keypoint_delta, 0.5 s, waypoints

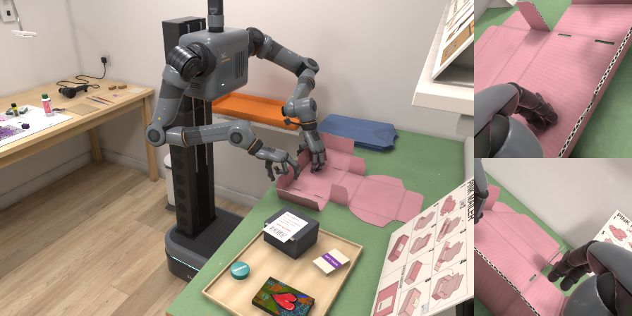R 171 670 1077, 33 94 -11, 89 -35 -31, 71, tips 17 3 124, 28 90 125, 6 91 125, -13 41 67. L 289 710 1252, -14 97 20, -54 -24 81, 81, tips 17 3 124, 28 -94 125, 6 -95 124, -13 -40 67. Base. Camera 741, 0 49 87, 100 -1 0

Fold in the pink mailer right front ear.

R552499479538485498472513548t501518498i499489500m500490499r500499498 L502510498494494510499503503t500499500i501492498m500495501r500500500 B500500500
